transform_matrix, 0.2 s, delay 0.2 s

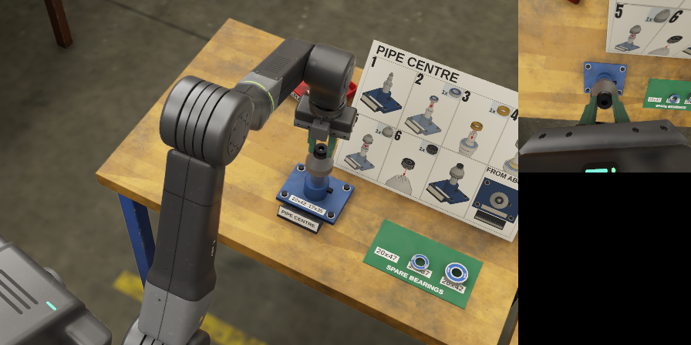R 572 -63 166, 0 0 -100, 12 -99 0, 26. Base. Camera -270 -323 1266, 54 25 -81, 44 -90 1
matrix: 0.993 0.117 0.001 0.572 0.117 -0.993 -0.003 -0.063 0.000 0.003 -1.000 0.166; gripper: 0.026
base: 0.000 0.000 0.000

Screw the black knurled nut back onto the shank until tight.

matrix: 0.719 -0.695 -0.003 0.573 -0.695 -0.719 -0.002 -0.063 -0.001 0.003 -1.000 0.165; gripper: 0.000
